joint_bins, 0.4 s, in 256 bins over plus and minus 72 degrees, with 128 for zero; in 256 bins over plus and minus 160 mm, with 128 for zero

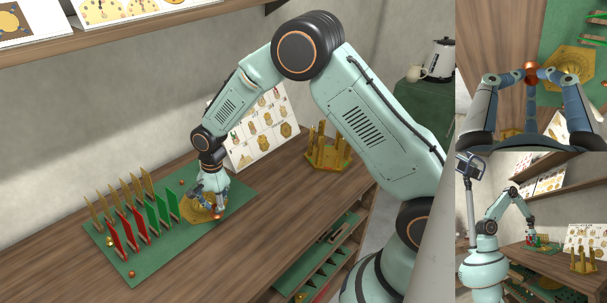R joints -12 36 103 -2 36 36, 488 106 913, 1 0 -100, 93 -38 1, 22, tips 0 -18 146, 16 9 146, -18 10 146. Torso joints 312. Base. Camera -53 526 1587, 61 -55 -57, -69 -72 -5

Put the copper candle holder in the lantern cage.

146 117 140 131 127 119 13 128 128 128 128 128 128 128 128 128 128 128 128 128
